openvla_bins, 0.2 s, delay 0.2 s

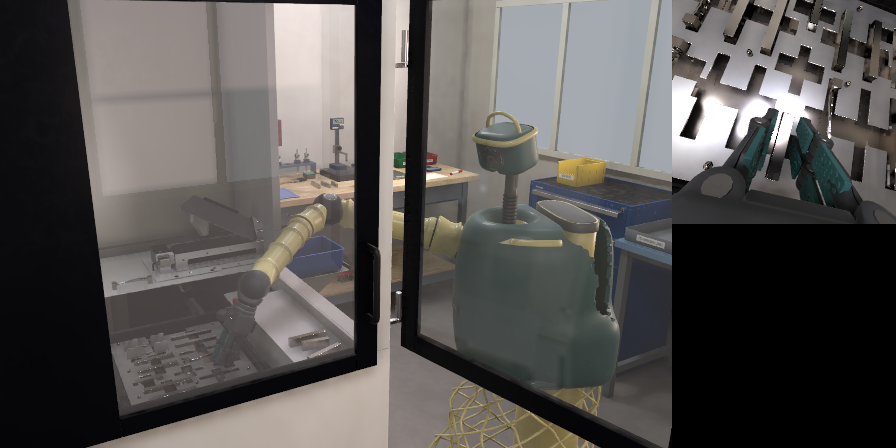R -327 386 1781, -40 91 5, -47 -25 85, 27. Base. Camera 961, -1 -96 -29

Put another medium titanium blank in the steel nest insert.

128 121 126 128 128 128 61 128 128 128
